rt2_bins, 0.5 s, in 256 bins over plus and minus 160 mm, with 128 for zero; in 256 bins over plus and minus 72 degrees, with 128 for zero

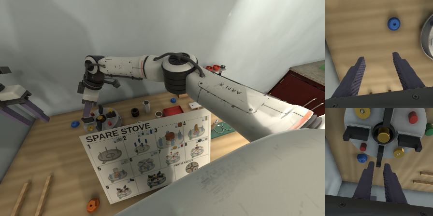R 590 168 963, 7 54 -84, -99 12 0, 21. L 612 361 976, 0 0 -100, -12 -99 0, 60. Base. Head -24 49. Camera 142 -31 1368, 60 -27 -75, -41 -91 0

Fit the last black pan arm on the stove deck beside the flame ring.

0 110 48 165 125 128 128 214 128 128 128 128 128 128 136 128 128 128 128 128
